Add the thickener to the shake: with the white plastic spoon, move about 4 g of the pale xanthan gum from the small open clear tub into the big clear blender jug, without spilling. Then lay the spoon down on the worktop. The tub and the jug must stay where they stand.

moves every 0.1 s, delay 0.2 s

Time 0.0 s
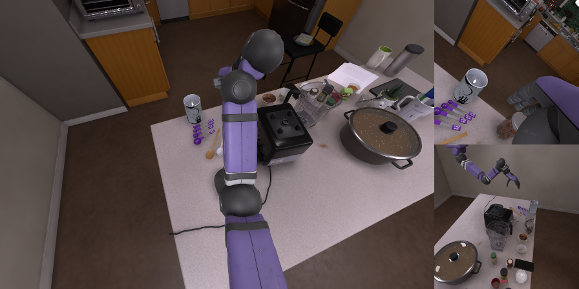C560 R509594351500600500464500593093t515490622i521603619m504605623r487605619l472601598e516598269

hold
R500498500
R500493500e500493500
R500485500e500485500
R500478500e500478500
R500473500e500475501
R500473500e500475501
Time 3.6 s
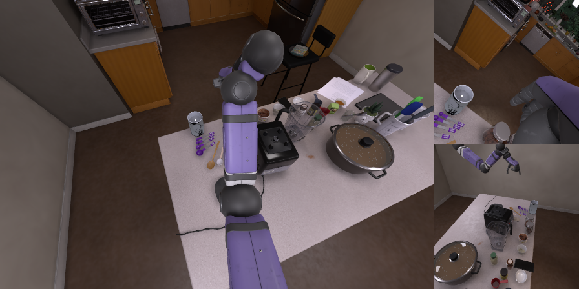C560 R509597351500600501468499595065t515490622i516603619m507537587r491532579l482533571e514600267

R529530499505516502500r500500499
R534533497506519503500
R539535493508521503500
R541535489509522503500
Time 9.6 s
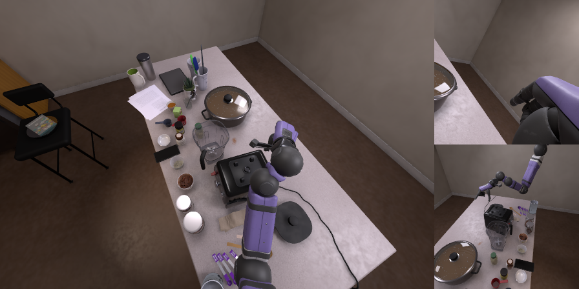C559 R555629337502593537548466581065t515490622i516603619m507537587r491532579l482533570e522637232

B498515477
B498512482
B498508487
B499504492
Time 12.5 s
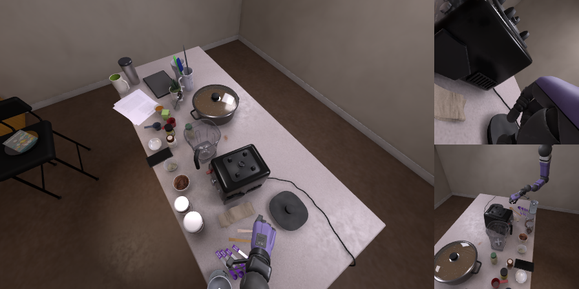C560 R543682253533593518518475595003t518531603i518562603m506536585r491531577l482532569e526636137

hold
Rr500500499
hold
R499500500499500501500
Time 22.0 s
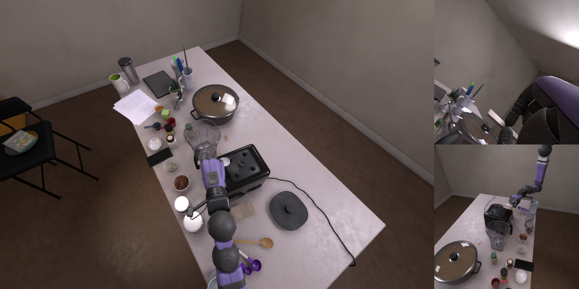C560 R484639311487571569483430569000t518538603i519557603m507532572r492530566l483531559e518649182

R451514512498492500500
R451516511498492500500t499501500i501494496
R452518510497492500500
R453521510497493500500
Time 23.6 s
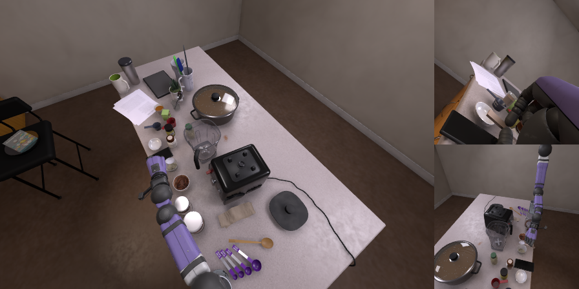C560 R424687327484589543462454580000t518538603i519556603m507532572r492530566l483531559e492639218

R503512503498502498500
R502505501499501499500
hold
hold
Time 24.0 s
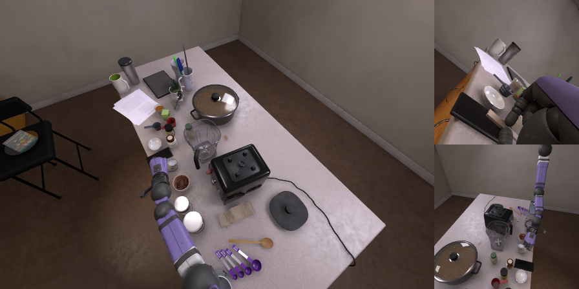C560 R425694329488591541463458583000t518538603i519556603m507532572r492530566l483531559e489637221

hold
R497495500497500505500
R495491501494500511500
R495489502492500514500
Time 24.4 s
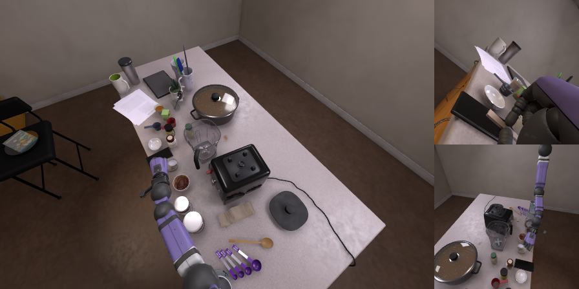C560 R425694329488591540463458583000t518538603i519556603m507532572r492530566l483531559e489637221

R496490501492500514500
R497490501493500515500
R498490501493500515500
R499491502493500515500
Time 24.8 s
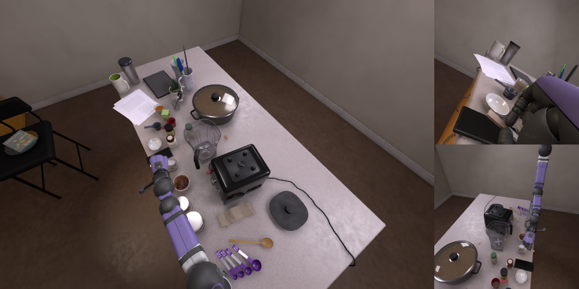C560 R422689329468590530472461588000t518538603i519556603m507532572r492530566l483531559e492638222

R499491502493500515500
R500493502493501516500
R501493503493501516500
R502494503492501517500
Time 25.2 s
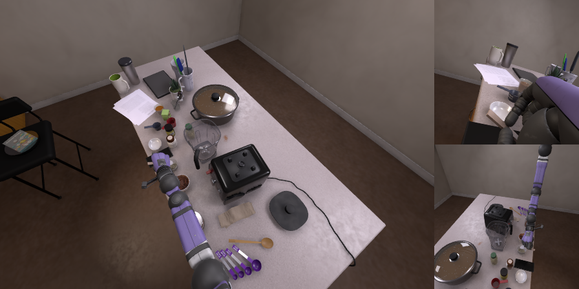C560 R421686329452585522479465591000t518538603i519556603m507532572r492530566l483531559e495638224

R504493504492502518500
R505496503492502519500
R505498504492502519500
R506500504492502518500
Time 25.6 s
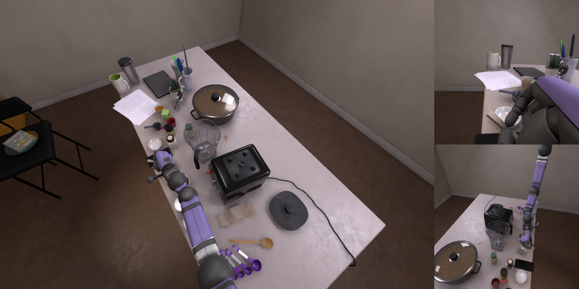C560 R421683330433573515490471595000t518538603i519556603m507532572r492530566l483531559e498637226

R506501504493502516500
R505504503495502513500
R504506502496502511500
R503509502497502508500
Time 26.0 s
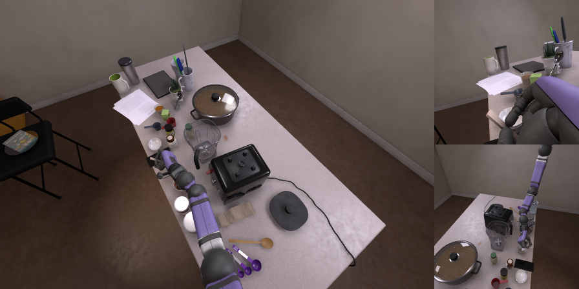C560 R423682331417555510499480598000t518538603i519556603m507532572r492530566l483531559e501635231

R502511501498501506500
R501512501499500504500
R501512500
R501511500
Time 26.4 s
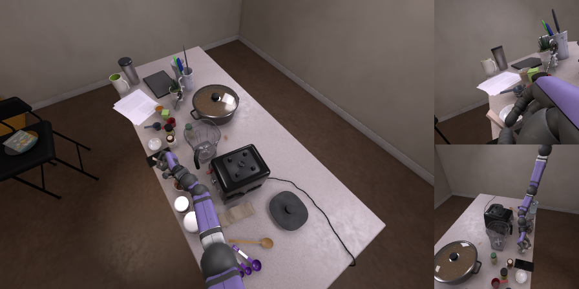C560 R424686332412547510502484599000t518538603i519556603m507532572r492530566l483531559e501633235

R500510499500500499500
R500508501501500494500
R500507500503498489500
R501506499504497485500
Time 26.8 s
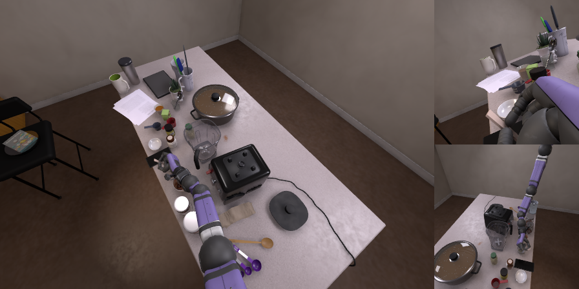C560 R424690332412547510502484599000t518538603i519556603m507532572r492530566l483531559e500630238

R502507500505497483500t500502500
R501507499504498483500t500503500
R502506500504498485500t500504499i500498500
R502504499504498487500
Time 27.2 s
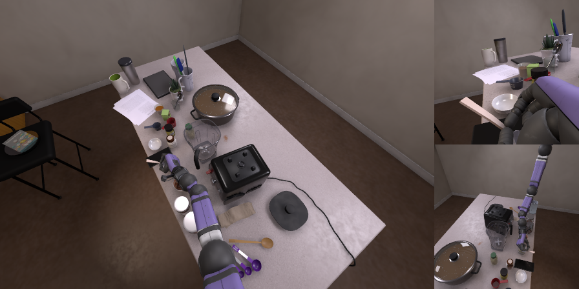C560 R425694332425566510494478597000t517539603i520552600m507532572r492530566l483531559e499633234

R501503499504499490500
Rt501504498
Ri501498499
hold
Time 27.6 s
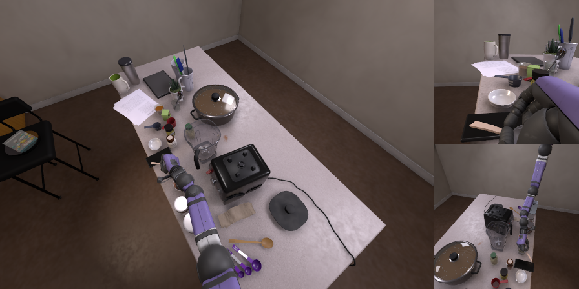C560 R426695332435575513489474596000t517541603i520552601m507532572r492530566l483531559e498634232

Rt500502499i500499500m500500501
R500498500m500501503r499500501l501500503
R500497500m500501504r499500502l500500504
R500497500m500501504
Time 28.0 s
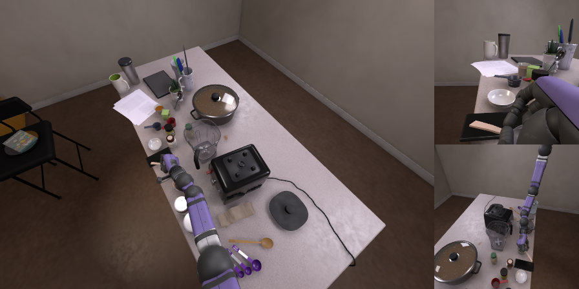C560 R426695332435575513489474596000t517541604i520552602m507532573r492530567l483531559e498634232

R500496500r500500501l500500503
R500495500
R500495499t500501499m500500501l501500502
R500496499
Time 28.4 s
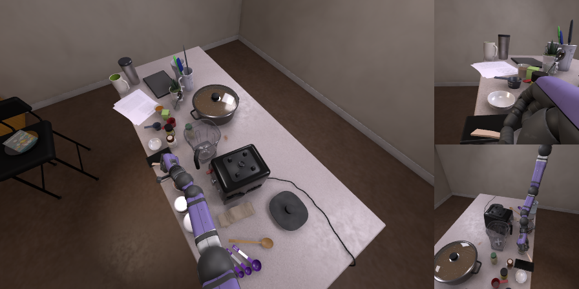C560 R426693332435575513489474596000t517541604i520552602m507533577r492530570l482531562e499635231

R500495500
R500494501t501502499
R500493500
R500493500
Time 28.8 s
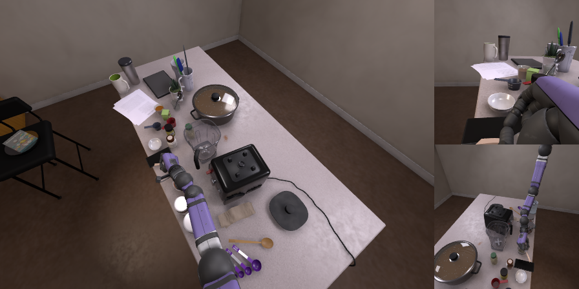C560 R426691332435575513489474596000t517540604i520552602m507533578r492530570l483531563e499635230

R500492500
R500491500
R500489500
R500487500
